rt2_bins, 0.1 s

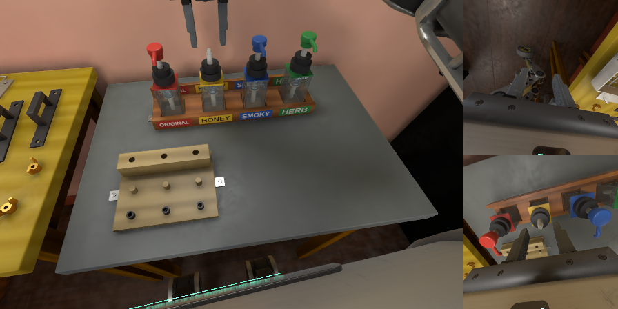R 524 -51 998, -1 0 -100, -6 -100 0, 44. L 90 527 935, 0 -17 -98, 100 0 0, 45. Base. Head -11 56. Camera 110 -14 1212, 55 -11 -83, -20 -98 0

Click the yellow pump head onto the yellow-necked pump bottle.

0 128 128 128 128 128 128 152 128 128 128 128 128 128 151 128 128 128 128 128
